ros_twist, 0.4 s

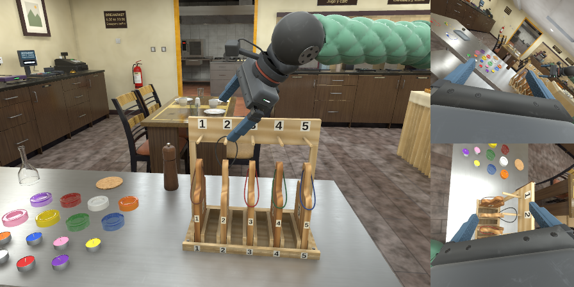R 548 -545 364, 58 -34 -74, 21 -82 54, 110. L 850 53 402, 31 -95 -7, -86 -31 39, 110. Camera 516 48 509, 10 -94 -34, -99 -10 -1

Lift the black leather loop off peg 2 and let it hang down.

right_twist: {linear: {x: -0.059, y: -0.053, z: -0.018}, angular: {x: 0.41, y: -0.09, z: -0.81}}
right_gripper: {position: 0.110}
left_twist: {linear: {x: 0.000, y: 0.001, z: 0.000}, angular: {x: 0.00, y: 0.00, z: 0.00}}
left_gripper: {position: 0.110}
